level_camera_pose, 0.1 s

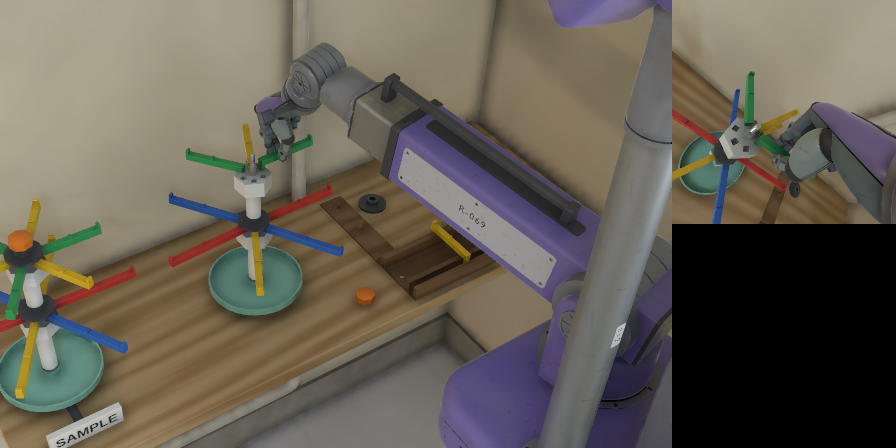R -63 1008 1314, 7 100 -2, -60 6 80, 7, tips 14 36 122, 23 57 122, 7 58 123, -8 29 64, -17 31 56. Base. Camera 1297, 2 66 75, 100 -3 0
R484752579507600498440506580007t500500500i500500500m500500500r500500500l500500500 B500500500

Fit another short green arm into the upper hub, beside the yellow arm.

R484754579507600498439505579000t503522490i499491497m499486493r500500499l501500501
